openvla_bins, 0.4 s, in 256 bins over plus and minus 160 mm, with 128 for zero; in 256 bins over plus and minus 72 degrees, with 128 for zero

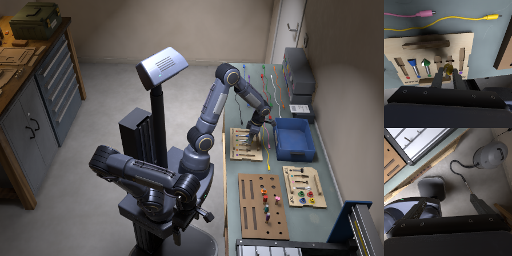R -17 350 1219, 0 75 66, -52 56 -64, 110. L 321 67 1949, -20 77 61, -22 57 -79, 23. Base. Camera 1426, 0 -75 -66

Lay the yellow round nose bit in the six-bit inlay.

128 128 128 128 128 128 255 122 120 147 137 116 123 42 128 128 128
